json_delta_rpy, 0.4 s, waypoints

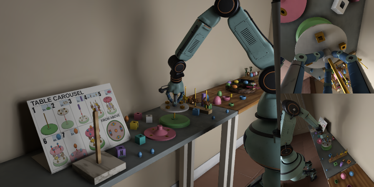R 451 -44 925, 18 -37 -91, 39 -82 41, 22, tips 0 -18 145, 17 12 148, -15 11 147. Base. Camera -99 1247 1354, 50 -83 -26, -86 -51 -2

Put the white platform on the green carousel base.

{"arm": {"position": {"x": -0.3, "y": 1.5, "z": -55.2}, "rotation": {"roll": -0.9, "pitch": -0.4, "yaw": 0.0}, "grip": 0.05, "thumb": {"thumb_x": 0.0, "thumb_y": 4.1, "thumb_z": -0.9}, "index": {"index_x": -13.9, "index_y": -10.9, "index_z": -7.9}, "middle": {"middle_x": 9.3, "middle_y": -7.2, "middle_z": -4.8}}}
